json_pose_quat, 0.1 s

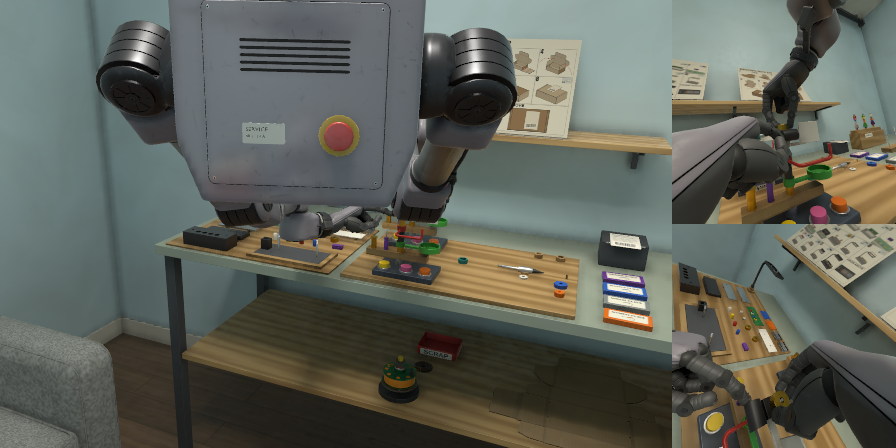R 699 -183 985, 2 1 -100, 96 29 2, 16, tips 12 30 124, 22 61 124, 5 61 125, -12 41 57, -27 38 53. L 640 -121 911, 12 -80 -59, -68 37 -64, 0, tips 32 -78 95, 26 -110 121, 5 -40 64, -11 -37 59, -27 -36 54. Base. Camera -754 -83 1377, 95 5 -30, 6 -100 2
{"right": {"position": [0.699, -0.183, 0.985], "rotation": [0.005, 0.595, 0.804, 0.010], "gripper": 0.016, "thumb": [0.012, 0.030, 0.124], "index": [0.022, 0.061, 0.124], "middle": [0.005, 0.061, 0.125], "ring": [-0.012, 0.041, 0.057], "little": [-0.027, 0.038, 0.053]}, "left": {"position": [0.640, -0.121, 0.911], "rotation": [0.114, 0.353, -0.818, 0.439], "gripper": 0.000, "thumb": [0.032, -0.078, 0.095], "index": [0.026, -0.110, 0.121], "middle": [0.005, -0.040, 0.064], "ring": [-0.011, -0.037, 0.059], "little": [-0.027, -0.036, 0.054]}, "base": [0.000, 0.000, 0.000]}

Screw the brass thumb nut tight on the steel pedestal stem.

{"right": {"position": [0.701, -0.183, 0.985], "rotation": [0.011, 0.672, 0.741, 0.008], "gripper": 0.001, "thumb": [0.019, 0.062, 0.110], "index": [0.021, 0.047, 0.119], "middle": [0.005, 0.045, 0.117], "ring": [-0.011, 0.042, 0.057], "little": [-0.027, 0.039, 0.052]}, "left": {"rotation": [0.114, 0.352, -0.819, 0.438], "index": [0.026, -0.110, 0.122], "middle": [0.005, -0.040, 0.065], "ring": [-0.011, -0.037, 0.058]}}
